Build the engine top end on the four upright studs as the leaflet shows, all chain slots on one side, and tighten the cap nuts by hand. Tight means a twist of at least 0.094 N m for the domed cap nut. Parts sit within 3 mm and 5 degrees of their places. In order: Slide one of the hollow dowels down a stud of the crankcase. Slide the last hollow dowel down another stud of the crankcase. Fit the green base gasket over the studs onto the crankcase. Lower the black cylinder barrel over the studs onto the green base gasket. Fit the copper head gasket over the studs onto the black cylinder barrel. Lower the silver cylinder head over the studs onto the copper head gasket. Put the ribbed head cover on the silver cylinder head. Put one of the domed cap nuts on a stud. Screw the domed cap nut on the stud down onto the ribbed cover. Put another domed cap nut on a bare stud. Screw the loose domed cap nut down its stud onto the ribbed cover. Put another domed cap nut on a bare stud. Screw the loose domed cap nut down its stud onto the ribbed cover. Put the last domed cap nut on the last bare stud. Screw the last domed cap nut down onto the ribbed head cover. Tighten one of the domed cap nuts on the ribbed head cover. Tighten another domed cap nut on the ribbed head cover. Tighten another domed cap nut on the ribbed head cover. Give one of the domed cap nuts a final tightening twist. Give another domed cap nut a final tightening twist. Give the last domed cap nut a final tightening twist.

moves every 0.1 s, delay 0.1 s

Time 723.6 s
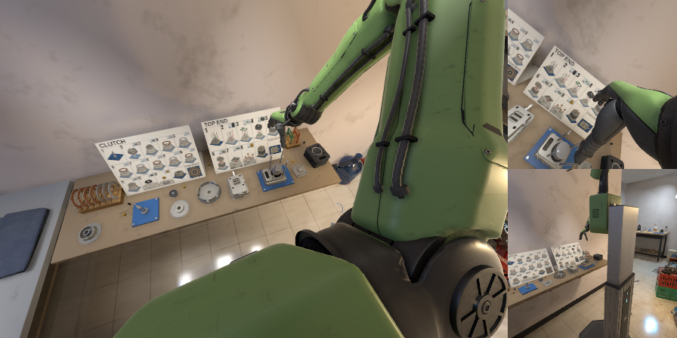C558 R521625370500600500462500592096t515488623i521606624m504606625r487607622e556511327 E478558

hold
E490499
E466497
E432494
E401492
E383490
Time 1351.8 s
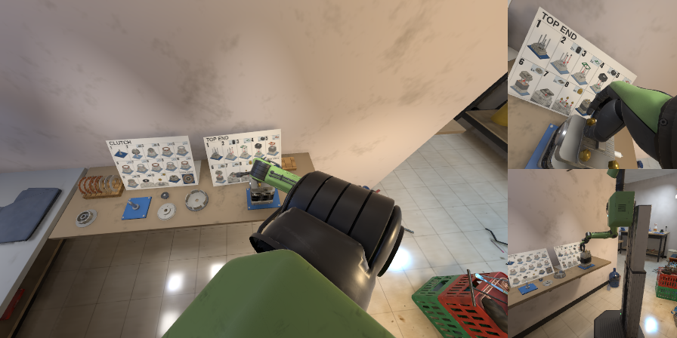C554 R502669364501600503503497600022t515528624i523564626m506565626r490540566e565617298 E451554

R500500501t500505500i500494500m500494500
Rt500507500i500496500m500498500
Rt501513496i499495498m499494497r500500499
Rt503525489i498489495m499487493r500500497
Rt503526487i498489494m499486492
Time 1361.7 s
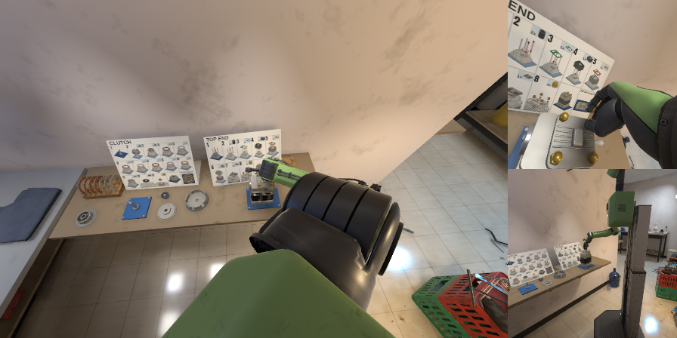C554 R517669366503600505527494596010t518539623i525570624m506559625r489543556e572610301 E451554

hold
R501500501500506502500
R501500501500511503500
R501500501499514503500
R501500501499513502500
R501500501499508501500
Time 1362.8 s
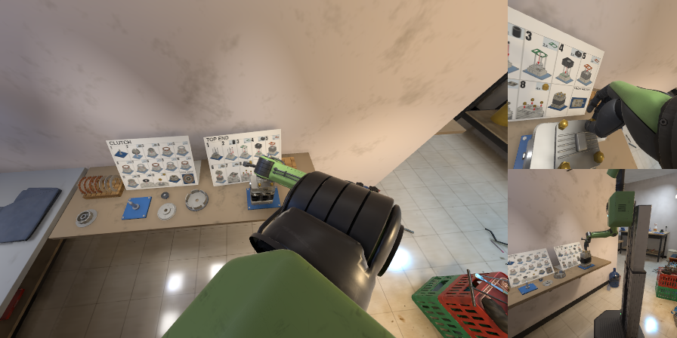C554 R517669366499600504546497589012t517537623i525570624m507559625r489543556e568613301 E451554

Rt500501500m500499500
Rt500499500i500502500m500501500
Rt499499500i500501500m500502500
Ri500498500
Ri500495500
Ri500494500
Ri500494500
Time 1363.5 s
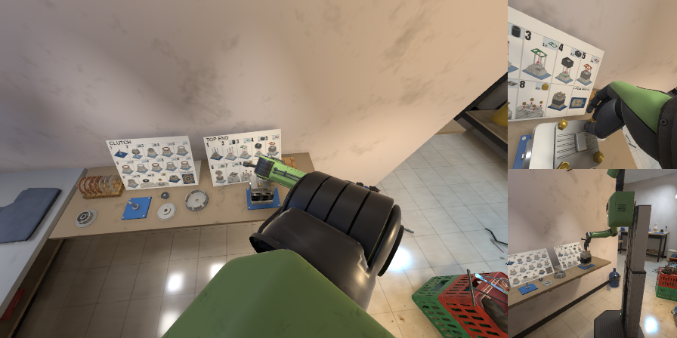C554 R517669366500600504546497589014t517535624i525566624m507561626r489543556e568613301 E451554

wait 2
Rt499501499
Rt499499499i500502500m500502500
Rt499498499
hold
Rt500499500
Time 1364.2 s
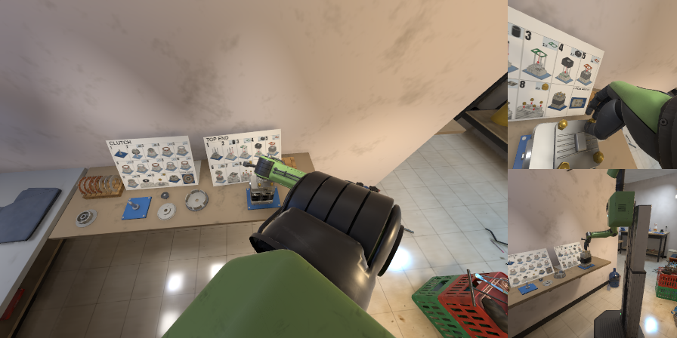C554 R517669366499600504546497589015t516534623i525564624m507563626r489543556e568613301 E451554

Rt500496501i499501500m500504500r500499504
Rt500495502i499502501r500499505
Rt499495501i499502501r500499506
Rt499495501r501499505
Rr501499504
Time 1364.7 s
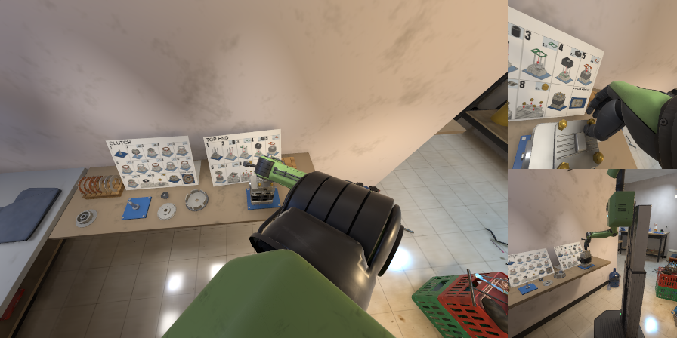C554 R517669366499600504546497589021t515531624i524567625m507567626r490541562e568613301 E451554

Rt500495501
Rt500495501
Rt501494501
hold
R499500500500503500500t501494501
R500500500499509500500t501493501
R499500501498513500500
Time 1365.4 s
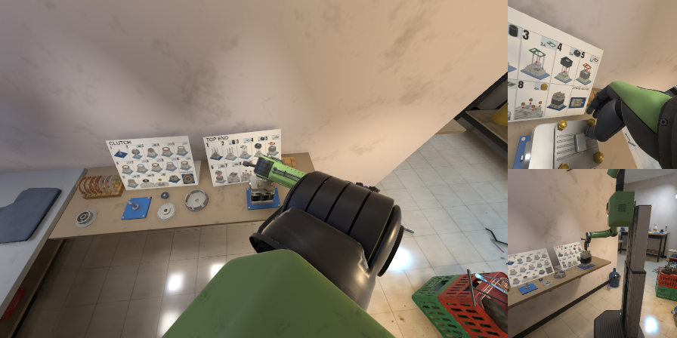C554 R517669366499600503551497586023t514529624i524567625m507567626r490541564e566614301 E451554

R498500501497514499500t502493501
R498500500498511499500t504493501
R498499500499506500500
Rt507492502
Rt508492502
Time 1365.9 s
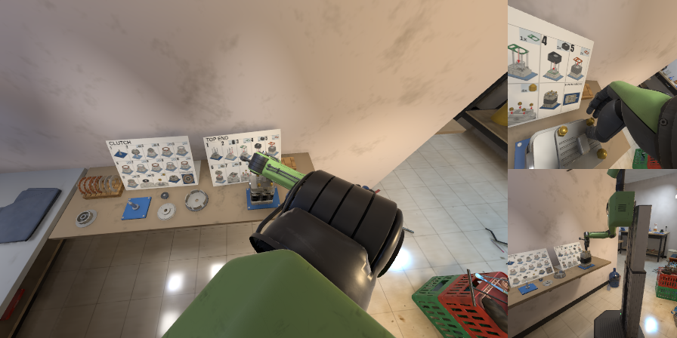C554 R517670366501600500563499577023t511529623i524567625m507567626r490541564e561617302 E451554

Rt509492502
hold
Rt509491502
R496499502t510491502
R495499503t511491502
hold
R495499503501500501500t512491501
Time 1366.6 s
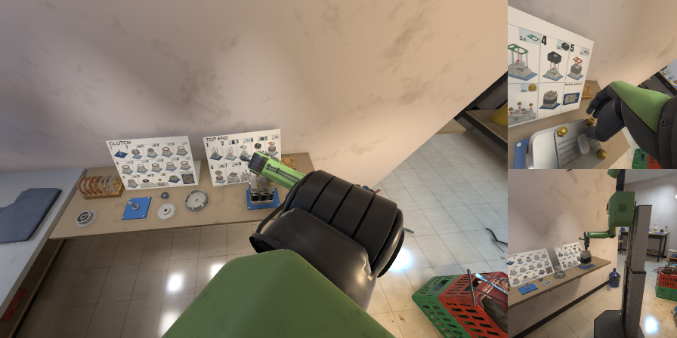C554 R516669366501600500563500578024t512528624i524567625m507567626r490541564e560617303 E451554

Rt513490501
Rt514490501
Rt515490502
R495499502
Rt516489502
Rt498502501i500495500m500494500r500500502
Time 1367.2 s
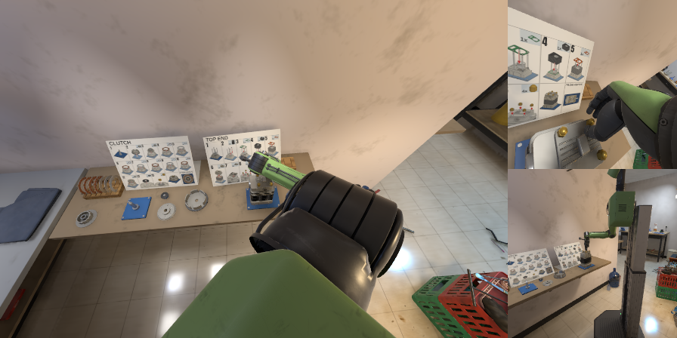C554 R515669367500600501563500578029t524524625i524567625m507567626r490541564e560617303 E451554

Rt491512499
R503500499500501500500t490511499i499494500m500494500
R503500500t495509499i499494500m500499499
R501500500t499506498i499497499m499496498
Rt502522492i498490496m499488495r500500498
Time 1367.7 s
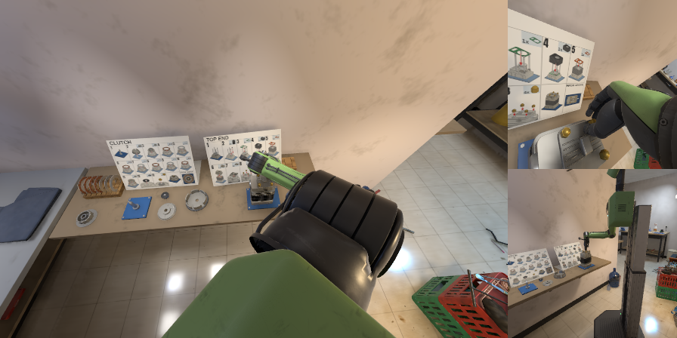C554 R516669367500600501564500577012t515534625i523559626m507561625r490541566e560617303 E451554

Rt504535483i497484493m499481492r500500497
Rt504533483i498485494m499481491
Rt502529483i498487494m498481490r500500497
Rt501527484r500500497
Rt500519490i497485494m498486493
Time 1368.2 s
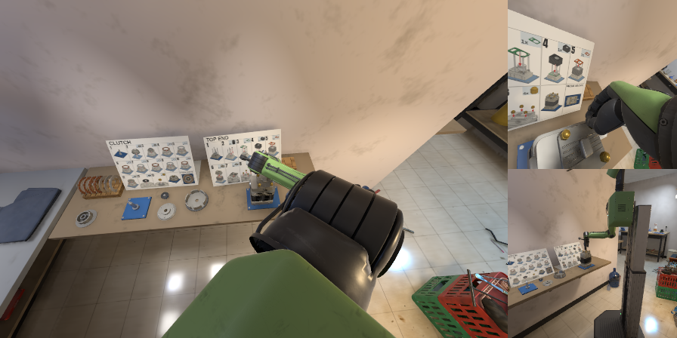C554 R516669367500600501564499577000t519549620i523556624m504555624r490541562e560617302 E451554

R499499495t500513493i499487495m503490495r500500497
Rt500510495i500489496m503491496
Rt498505498i499490497m499492497r500501497
Rt497501500i499493498m499495498r500501497
Rt497497502i499495499m500496499
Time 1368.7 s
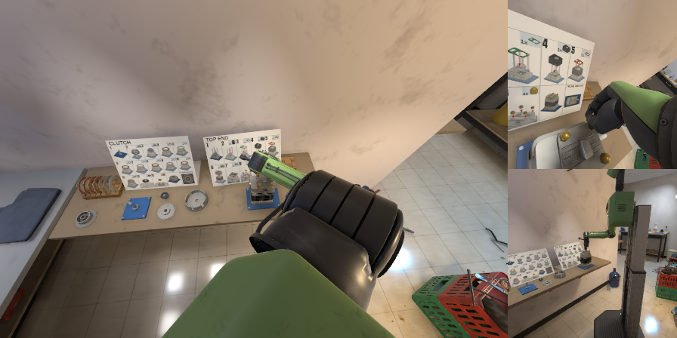C554 R516669367500600501564499577000t519549620i524557625m506555624r490541558e560617302 E451554

Rt497495502i499496499m500497499r500501498
Rt497493502i499496499m500498499r499501500
Rt496492502i499497499m500498499r500500501
Rt496493502i497511500
Rt496496502i497511500r500500501
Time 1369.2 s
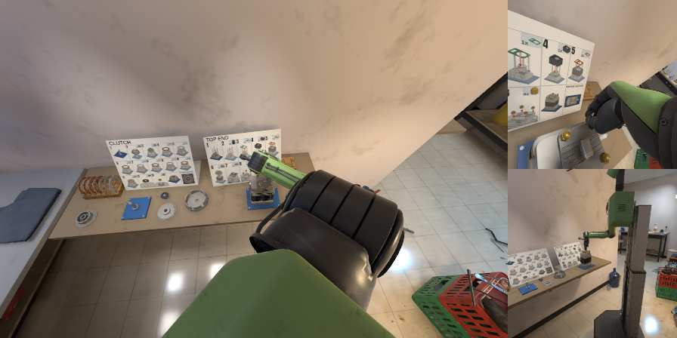C554 R516669367500600501564499577000t519546621i524557625m506557625r490542557e560617302 E451554

Rt498501500i498512500
Rt499504499
Rt499504498
Rt499504498
hold
hold
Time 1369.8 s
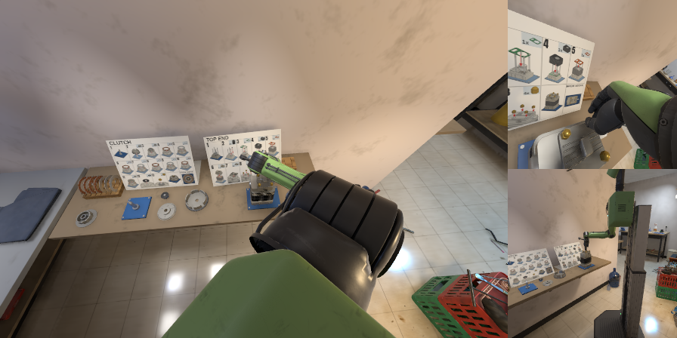C554 R516669367500600501564499577005t519545622i521571625m507559626r490542558e560617303 E451554

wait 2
R501500498500506501500
R501500499500511501500
R501501499500514501500
R501500499500514501500
R501500498500509501500
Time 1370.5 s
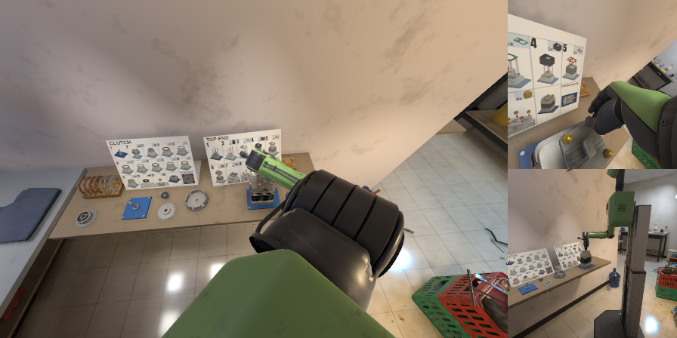C554 R516669367498600501576501565005t519545621i521571625m507559626r490542558e557618304 E451554

hold
R501501498500501500500
hold
hold
R500495497500500499500m500497499
R500489497500498498500t499500500m500499500
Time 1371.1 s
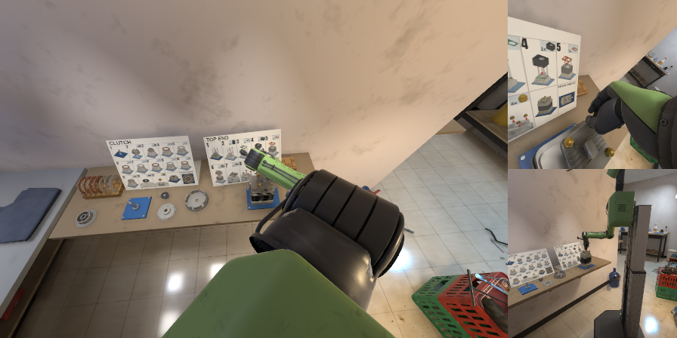C554 R516669367498600502578500562003t519548621i521571625m507559626r490542558e556618304 E451554

R501486496500492497500t500499500i500501500m500501500
R501487496500484496500t501497501i500502500m500502500
R501492497501478496500t499488502i501502500m500507500r500499503
R500497498501476497500t497486503i501499500r500499505
R499500499502475498500t497487502i502496500m500504499r500499506
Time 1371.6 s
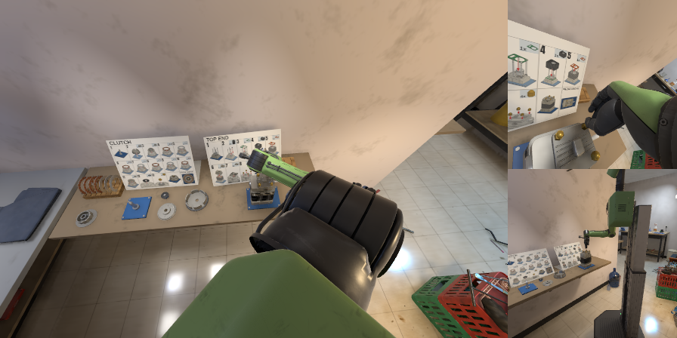C554 R517664366504600503556495583016t518538623i522572625m507564626r490541560e565614304 E451554

R498501499503475498500t497492502i501495500r500499505
R499501498503475498500t498495501i501494500
R500500499504475499500r500499502
R501500500504474500500r500500501
R501500500503475501500
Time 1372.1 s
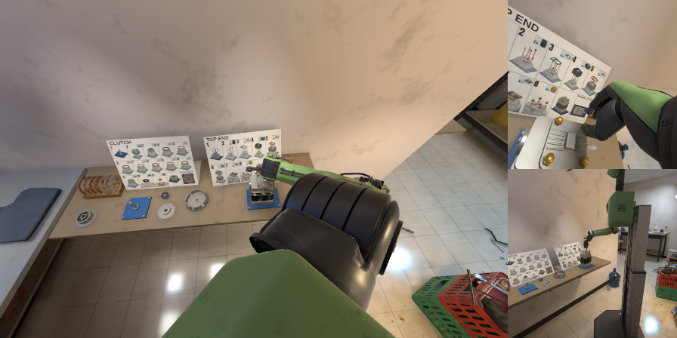C554 R517664366503599511512489599021t515529624i524565625m507565625r490540566e578602304 E451554

R501500498502475502500
R500501496500475503500
R499502497498475503500
R499503498496476502500
R500503499497485501500
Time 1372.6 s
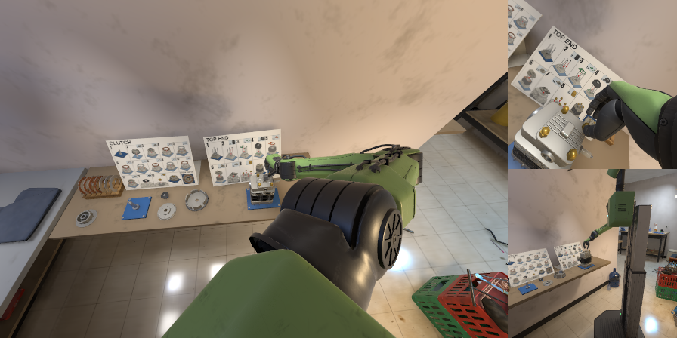C554 R517664365494599509468489594021t515529624i524565625m507565625r490540566e586579315 E451554

hold
hold
hold
hold
R500502501
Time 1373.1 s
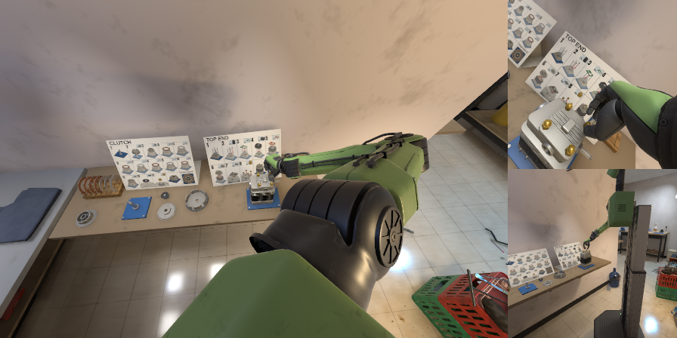C554 R517665365494599508463490593021t515529624i524565625m507565625r490540566e586577316 E451554

R500506501501500500500
R500507500
R500507499501500499500
R500507500501500499500
R499507500501500499500
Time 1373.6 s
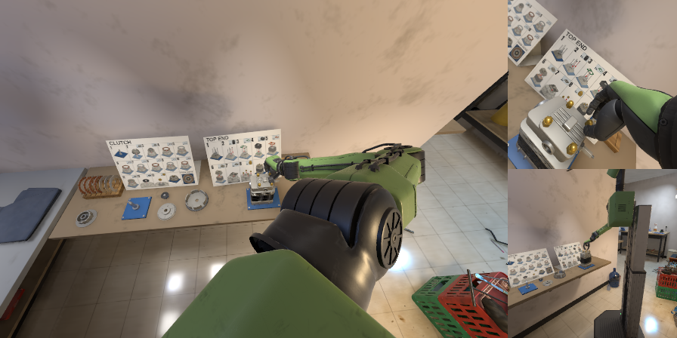C554 R517668365494599510463489592021t515529624i524565625m507565625r490540566e587584311 E451554

hold
hold
R500501500
Rt500499500
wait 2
R500502501t500504500i500495500m500495500
hold
Ri500495500m500495500
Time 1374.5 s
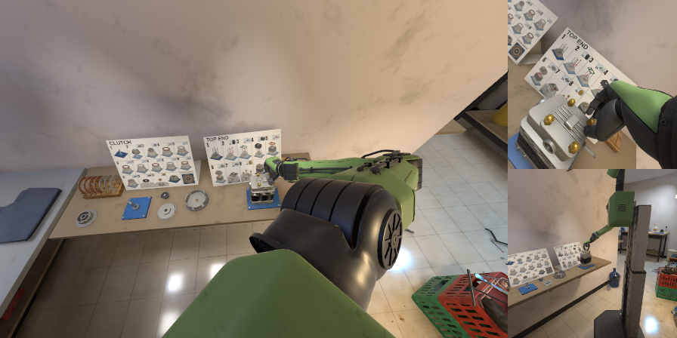C554 R517669365495599510463488592017t515530624i524563626m507563625r490540566e587586310 E451554

R499502502t500504500i500495500m499500500
hold
Rt500504500i500498500m500501500
Rt501510497i499495498m500493498r500500499
Rt503524490i497487495m500486494r500500497
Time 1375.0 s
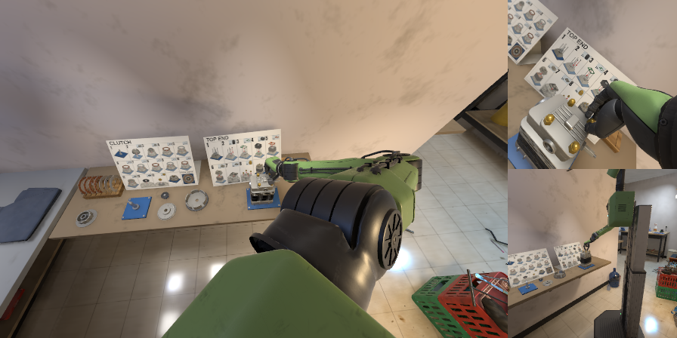C554 R517669365495599510463488592009t515535624i524557626m506562625r490540566e586587310 E451554

Rt505534481i496482491m499480490
Rt504531484i497486494m499482491r500500497
R500501502500500500500t504529486i499487494m497483492r500500497
Rt505528487i501488495m495484493
Rt504525489i500491496m496485493r500500497
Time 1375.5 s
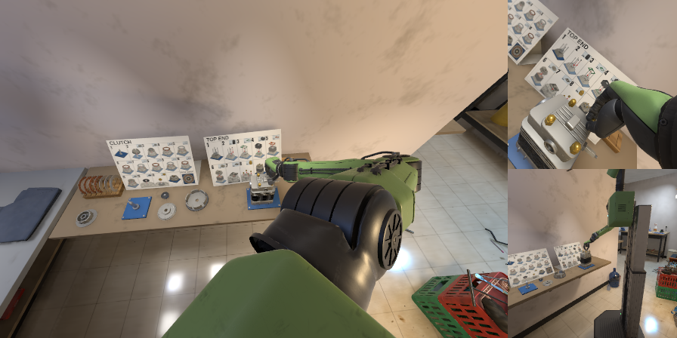C554 R517669365494599510463488592003t514538623i521552624m508559625r490540561e587587309 E451554

Rt504522491i500509502m499486494
Rt502520491i499510501m501486493
Ri498510501
Ri497510500
Ri497512502
